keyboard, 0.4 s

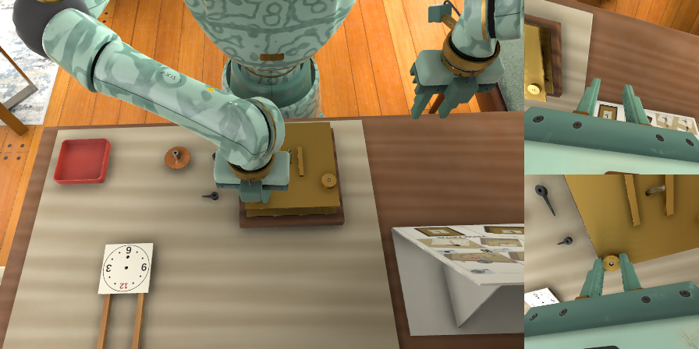R -28 609 257, 0 100 0, 100 0 -5, 25. L 273 531 377, 0 100 0, 100 0 2, 36. Base. Camera 706, -2 90 44, 100 3 0

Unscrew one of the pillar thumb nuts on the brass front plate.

R> s1 q13 x25
